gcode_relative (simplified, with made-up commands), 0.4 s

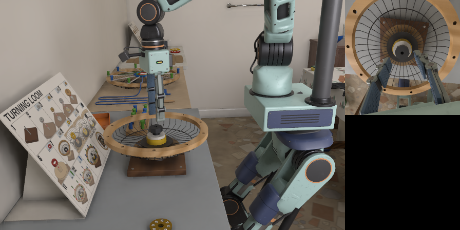R 424 176 169, 0 0 -100, 35 -94 0, 56. Base. Camera 384 1102 487, -1 -94 -34, -100 2 -3

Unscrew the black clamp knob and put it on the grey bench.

G91 G1 X2.3 Y1.6 Z-34.2
